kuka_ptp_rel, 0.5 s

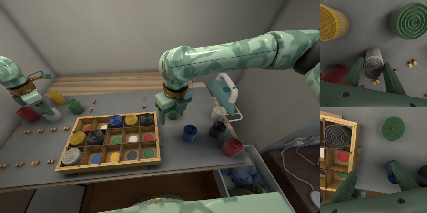R joints 105 27 -100 115 125 -98 92, 385 -73 132, 0 0 -100, 42 -91 0, 72. L joints 91 62 -94 76 119 -98 -1, 510 464 73, 0 0 -100, -71 -71 0, 40. Torso joints 370. Base. Camera 132 -7 492, 64 -6 -76, -9 -100 0

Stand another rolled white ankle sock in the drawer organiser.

R: PTP_REL {A1 -0.01, A2 0.05, A3 0.00, A4 0.03, A5 -0.02, A6 0.01, A7 -0.01}
L: PTP_REL {A1 7.09, A2 1.23, A3 0.34, A4 6.61, A5 5.56, A6 -9.90, A7 9.83}
L: GRIP(34.9)
